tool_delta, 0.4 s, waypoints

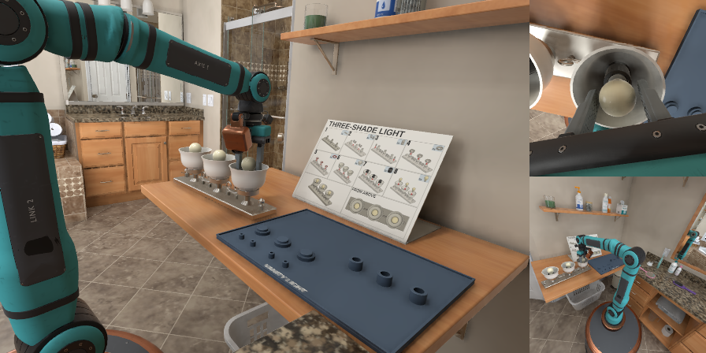R -36 219 919, 0 100 0, 92 0 -39, 53. Base. Camera 1156, 1 26 97, 100 -5 0

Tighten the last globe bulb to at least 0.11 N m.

R500500500500500393505 B500500500
